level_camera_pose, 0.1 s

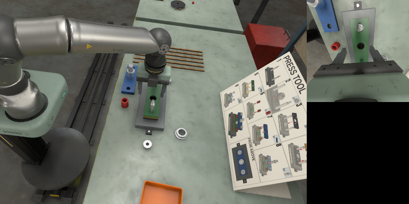R 44 555 475, 0 100 1, 100 0 -9, 73. Base. Camera 649, 7 79 61, 100 -9 0
R511639369500600501600500491073 B500500500

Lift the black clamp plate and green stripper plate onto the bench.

R513646369500600500600500491073
